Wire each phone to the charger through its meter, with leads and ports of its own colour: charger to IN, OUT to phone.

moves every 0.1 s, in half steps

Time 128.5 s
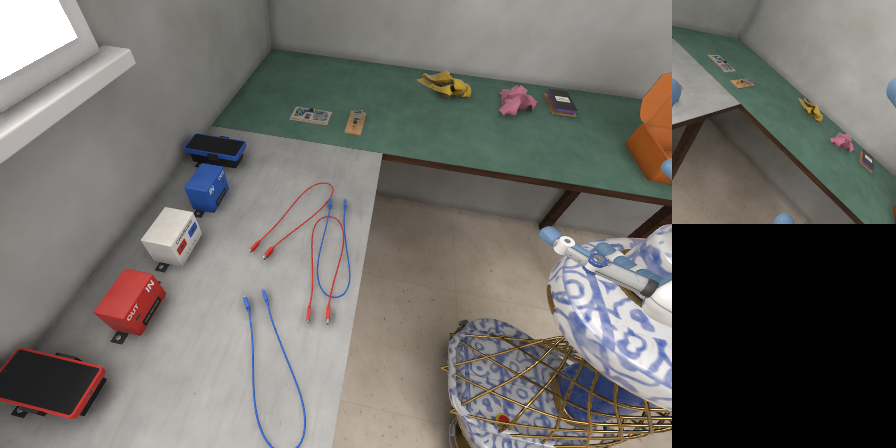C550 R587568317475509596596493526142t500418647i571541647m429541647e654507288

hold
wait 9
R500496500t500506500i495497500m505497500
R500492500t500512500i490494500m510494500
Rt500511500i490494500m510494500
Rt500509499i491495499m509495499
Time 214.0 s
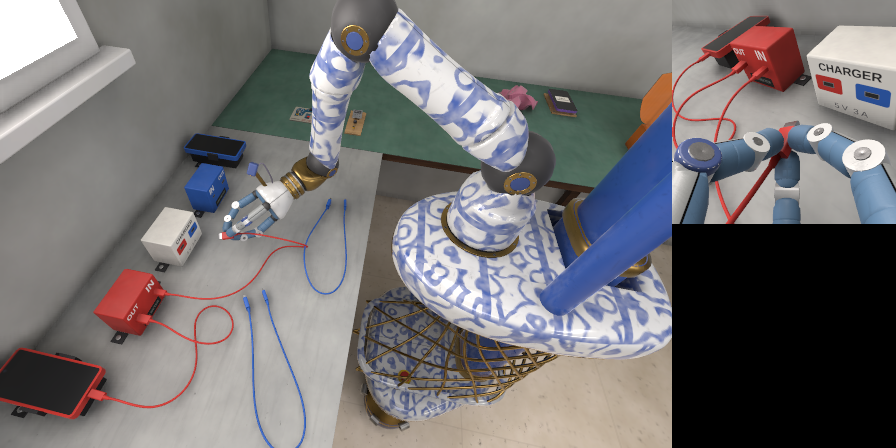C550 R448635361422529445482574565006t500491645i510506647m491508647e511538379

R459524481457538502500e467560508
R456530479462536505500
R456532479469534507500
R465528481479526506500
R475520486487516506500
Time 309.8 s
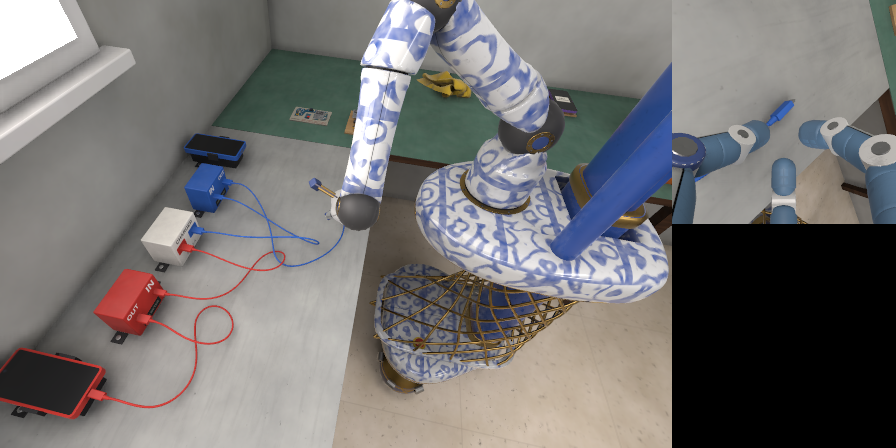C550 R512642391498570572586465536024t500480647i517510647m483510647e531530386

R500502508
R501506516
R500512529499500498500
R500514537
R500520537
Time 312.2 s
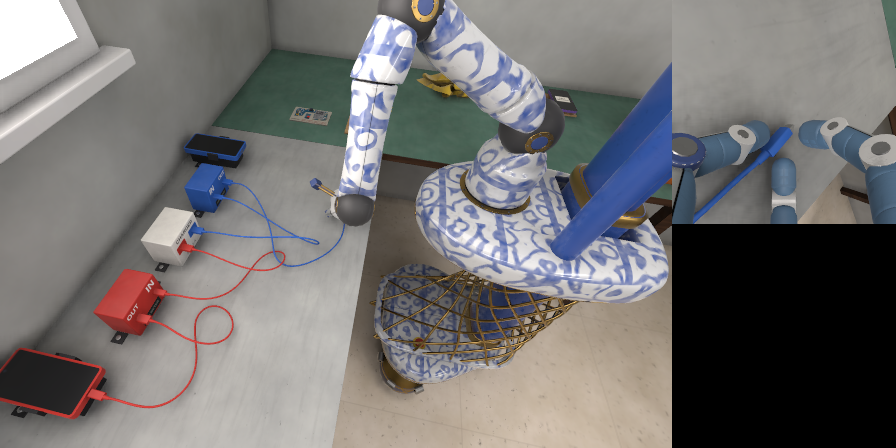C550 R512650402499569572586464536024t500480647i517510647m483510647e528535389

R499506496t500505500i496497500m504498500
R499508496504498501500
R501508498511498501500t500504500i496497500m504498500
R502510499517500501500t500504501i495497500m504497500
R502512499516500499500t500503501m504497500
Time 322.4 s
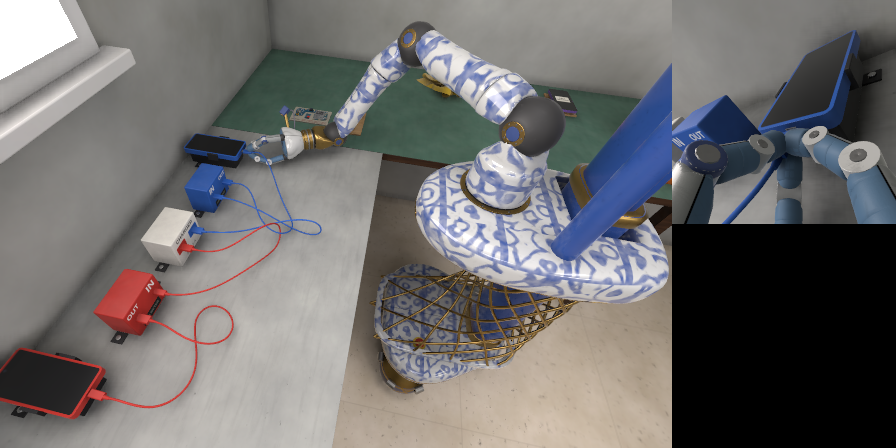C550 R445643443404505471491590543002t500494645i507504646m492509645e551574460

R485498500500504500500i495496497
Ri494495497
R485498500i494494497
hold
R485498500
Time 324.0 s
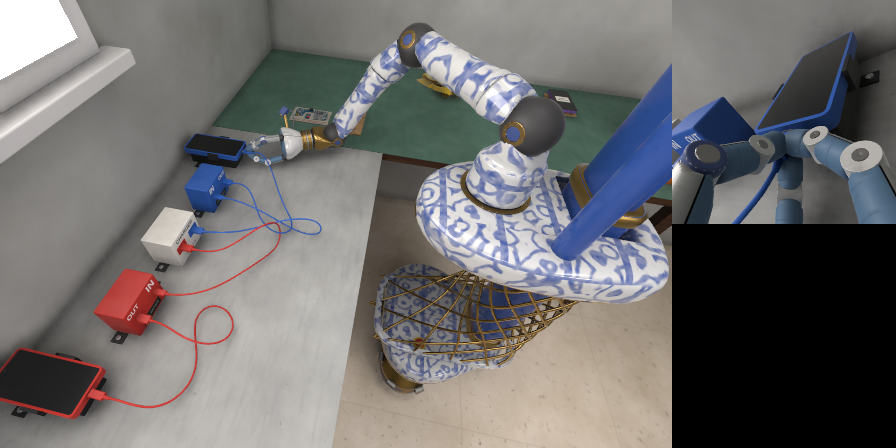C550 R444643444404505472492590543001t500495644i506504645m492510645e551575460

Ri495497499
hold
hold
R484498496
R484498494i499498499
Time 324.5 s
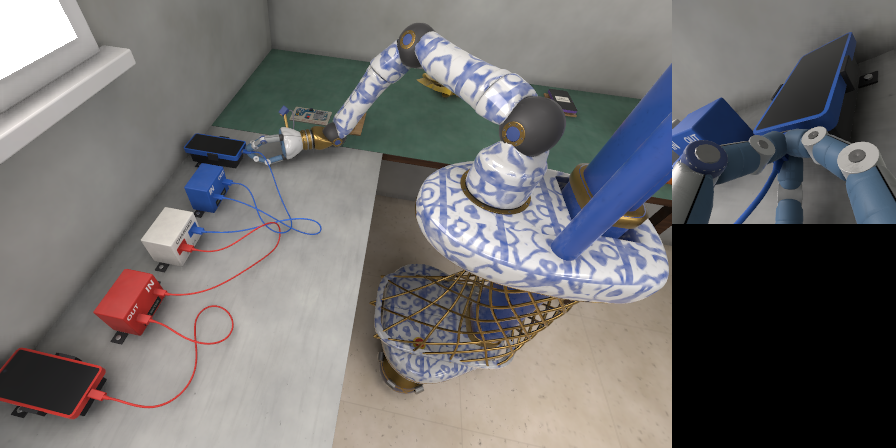C550 R444643444404505472492590543001t500495644i506504646m492510645e551575460

R483498492i498497499
R485498492i498497498
R483498490i496496498
Ri495495497
Ri494494497
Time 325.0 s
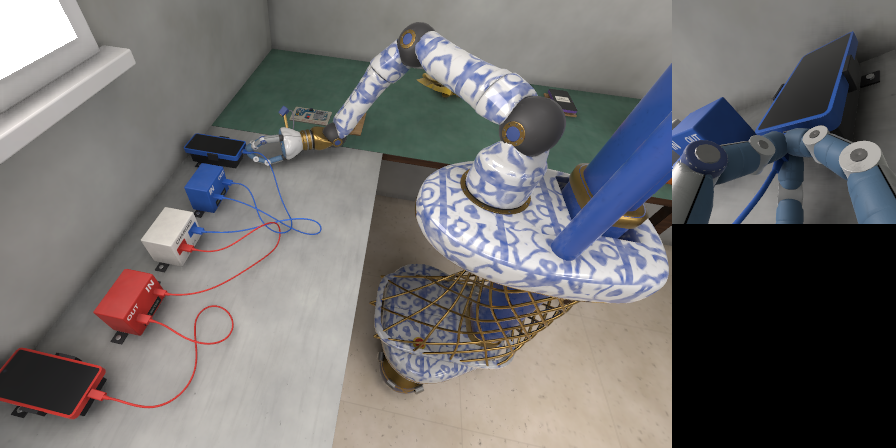C550 R444643443404505472492590544001t500495644i507504646m493510645e551574460

R481498493
hold
R481498493
hold
hold
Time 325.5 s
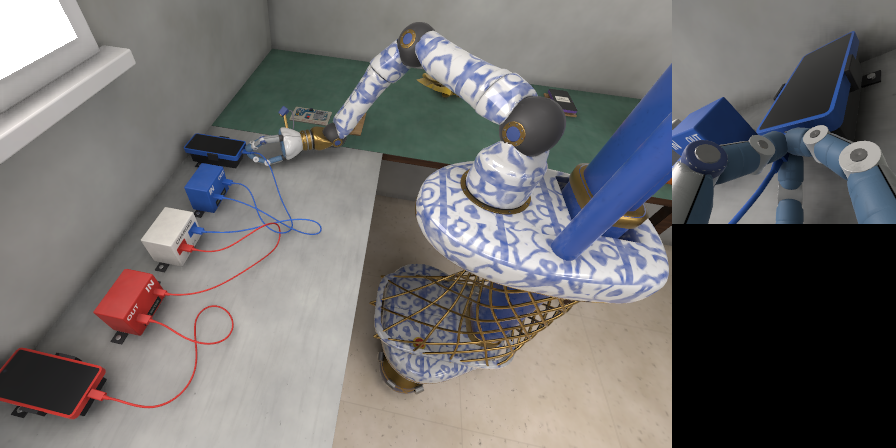C550 R444643443404505472492590544002t500495644i507504646m493510645e550574460

R482498495500504500500
R484498494500508500500
R484500496500510500500
R484500496500510500500
R485500498501510502500
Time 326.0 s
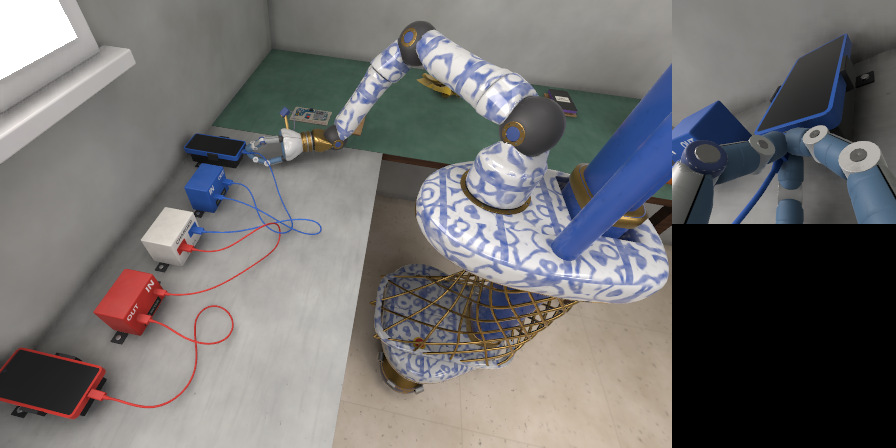C550 R444643443403505478495590544002t500495644i507504646m493510645e551574460

R485498498501510502500
R485498498500508500500
R483498499500506500500
hold
Ri498499499
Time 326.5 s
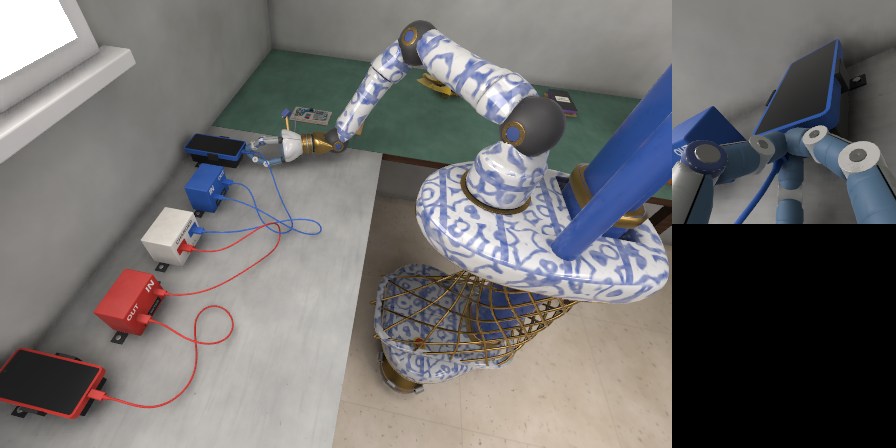C550 R444643443401505484498590544002t500495644i507504646m493510645e551574460

hold
hold
R484500501504500501500
R483500499506500498500
hold
R481500499
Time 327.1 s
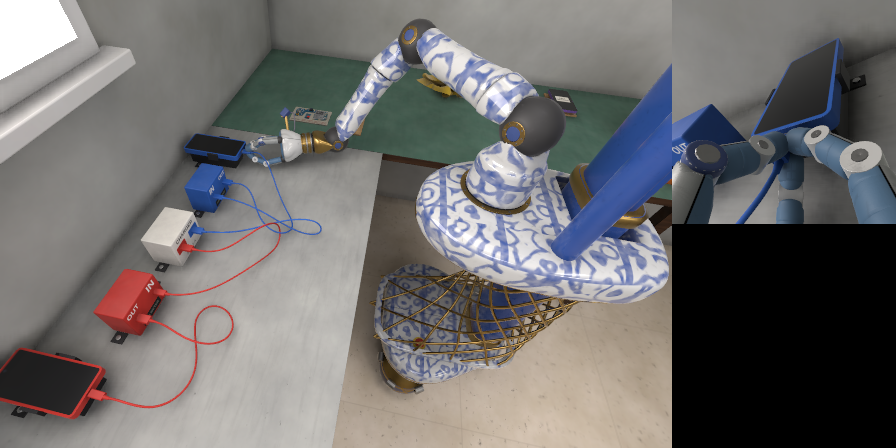C550 R444643443402507484499589546002t500495644i508505647m493510645e551573460

R482500501497500503500i496496498
R486500502491500505500i495495497
R486498502i493493495
Ri491491494
R486498502501502502500i495495497
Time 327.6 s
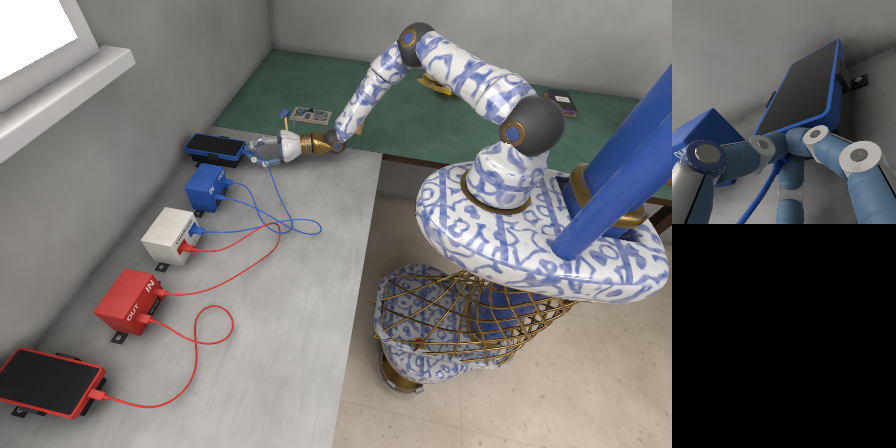C550 R443643443401505483497590543002t500495644i507504646m493510645e551574460

Ri497497498
hold
R488498501t500510495i498499499m511490493
R496500501t500503499i499499500m504496498
R504502499t500499500i500499500m499500500
R506504498t500499500i501500500m499500500
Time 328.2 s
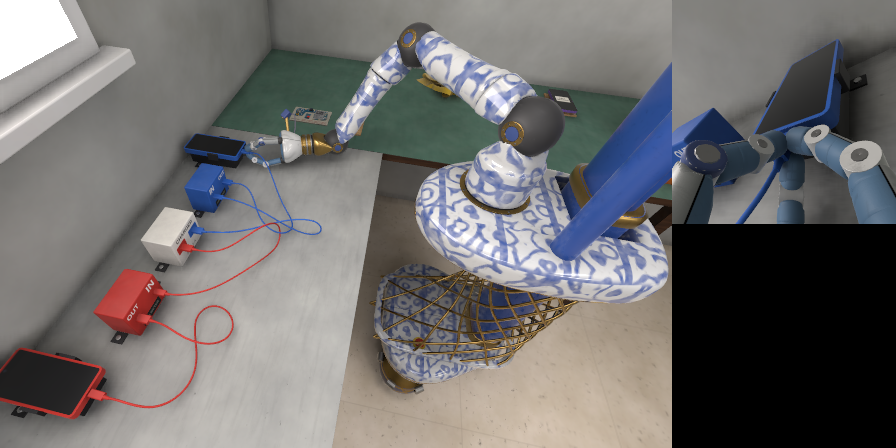C550 R444643443401504484497590543005t500493645i508505647m492512645e551575461

R504504499t500498499i502501499m498500499
R504504499t500498499
R504504499t500493500i506504500m494502501
R505502503t500489501i507504501m490502502
R507502508m487503502
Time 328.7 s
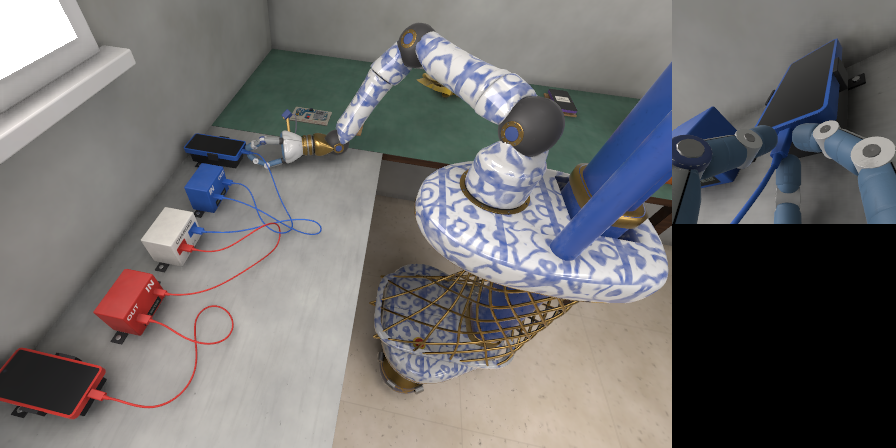C550 R444644443401504484496590543017t500484645i514508647m487510645e551575461

R514500519t500494501i504502500m486503502
R518494526t500498501m488504502
R524480533
R528464531m495504501
R534446525m503500500
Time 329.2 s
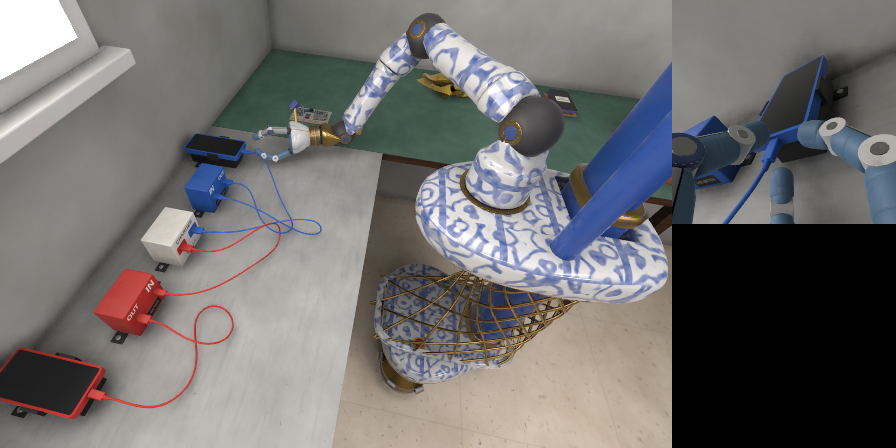C550 R450638450401504484497590543030t500480646i517510646m474513647e556570463

R542434515m507498499
R551424504m508497499
R560422493
R568426482
R568434476m502499500
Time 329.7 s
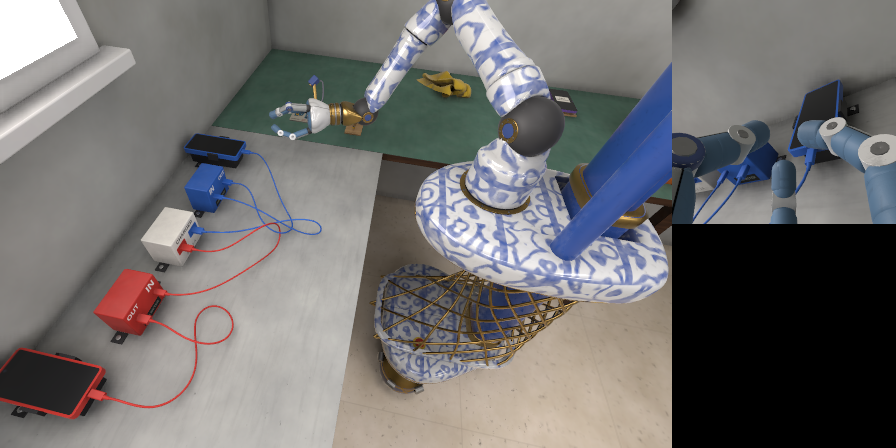C550 R465620449401504485497590543025t500480646i517510646m482510646e568551463

R560450476
R544468481
R524484489
hold
hold
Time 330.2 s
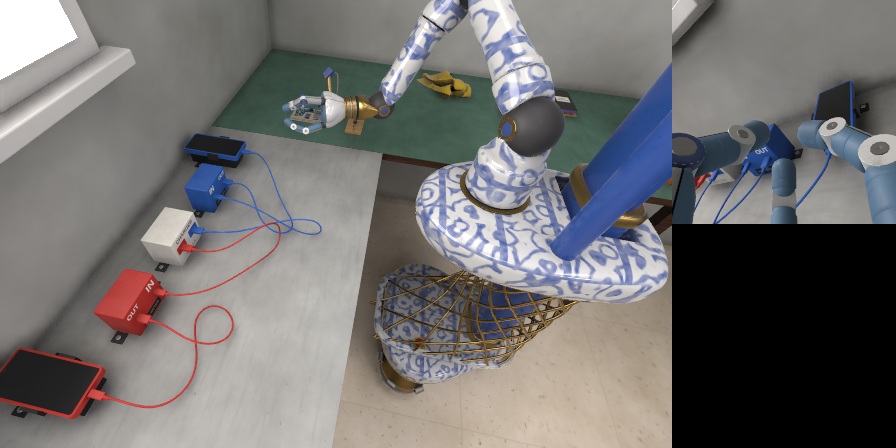C550 R473614446401504484497590543024t500480646i517510646m483510646e575542461

hold
hold
hold
hold
hold
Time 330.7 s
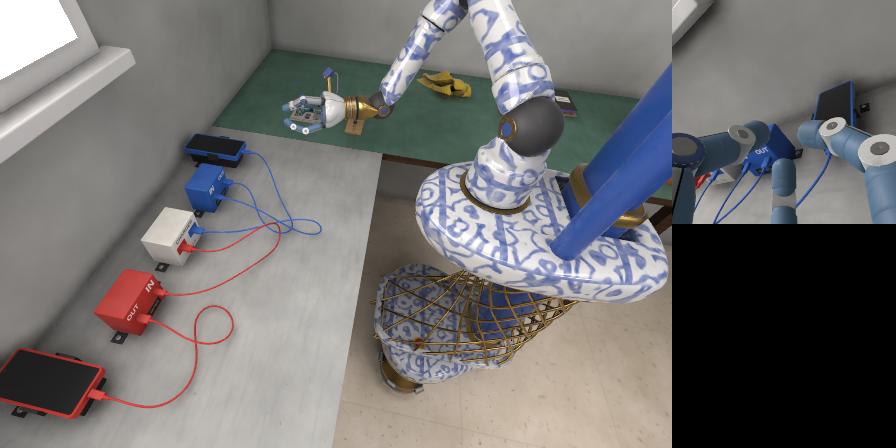C550 R473614446401504484497590543024t500480646i517510646m483510646e575542461

hold
hold
hold
hold
hold
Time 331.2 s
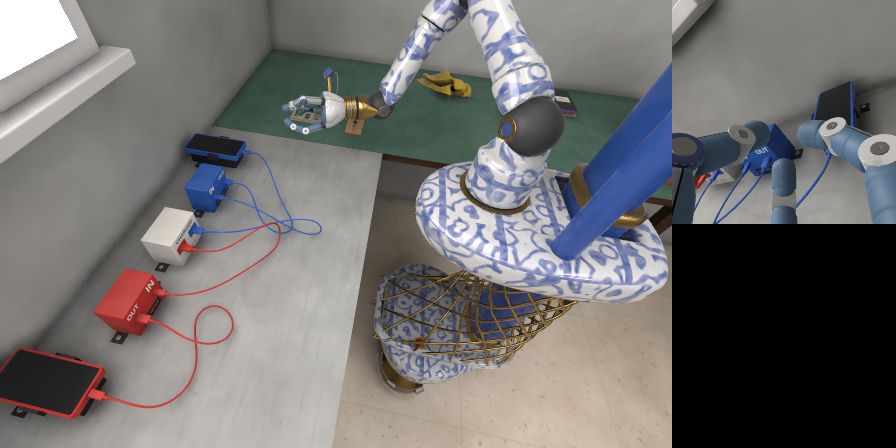C550 R473614446401504484497590543024t500480646i517510646m483510646e575542461

done
